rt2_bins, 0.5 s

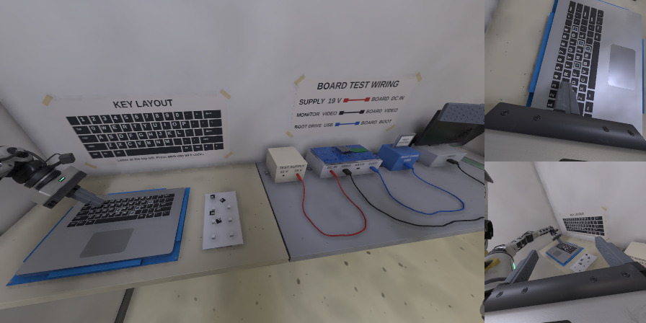R 228 -251 383, 62 79 -7, 78 -62 -11, 110. L 535 387 40, -1 -59 -81, -100 1 0, 0. Base. Camera 127 -13 437, 81 -12 -57, -15 -99 0

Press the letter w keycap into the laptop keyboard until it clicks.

0 128 128 128 128 128 128 0 127 129 119 128 128 128 255 128 128 128
